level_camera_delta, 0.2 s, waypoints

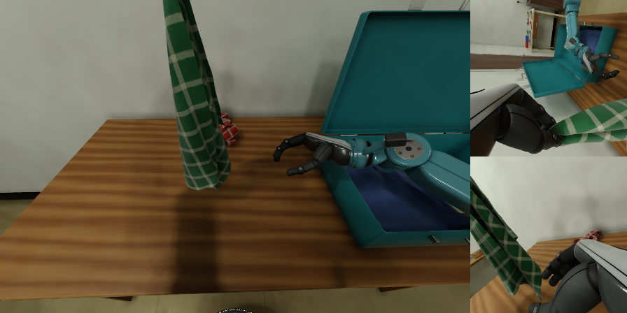R 117 288 262, -86 34 -37, -39 0 92, 38, tips 15 20 124, 21 73 125, 4 73 126. L -77 -34 294, -2 74 67, -100 0 -2, 0, tips 14 -40 125, 21 -51 126, 4 -50 125. Base. Head 0 46. Camera 478, 0 72 70, 100 0 0

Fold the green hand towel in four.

R500500501501499499501t500499500i500500500m500500500 L500499500500500500501t502487496i500509496m500504498 B500500500 E500500
